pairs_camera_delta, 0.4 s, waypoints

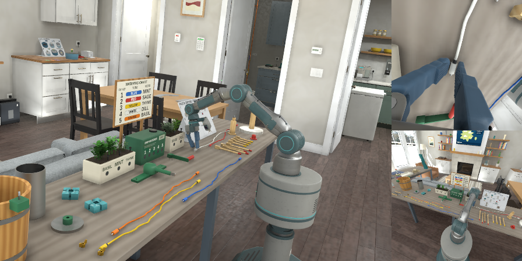R 6 105 2431, 12 99 8, 89 -7 -45, 17. Base. Camera 743, 11 -96 -25

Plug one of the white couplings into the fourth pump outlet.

position x=+2 y=+16 z=+2 rotation rx=+0.1 ry=-0.4 rz=+0.5 | base forward=+0 left=+0 turn_left=+0.0
